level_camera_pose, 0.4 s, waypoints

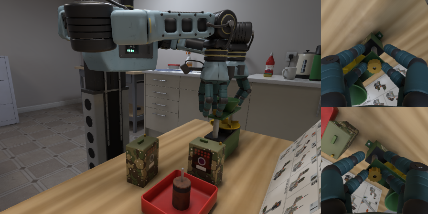R 144 139 517, -1 100 0, -1 0 100, 29, tips 19 -23 131, 19 23 131, -19 18 131, -19 -18 131. L 250 138 645, 1 100 0, 99 -1 11, 29, tips 19 23 131, 19 -23 131, -19 -21 131, -19 20 131. Base. Camera 298, 1 25 97, 100 -2 0
R536535379499600500499500600029t500500500i500500500m500500500r500500500 L563535411501600500599499511029t500500500i500500500m500500500r500500500 B500500500

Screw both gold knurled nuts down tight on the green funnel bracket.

R536535379499600500500500600030m500483494r500518493 L562535411500600500597500523029m500504500r500498500
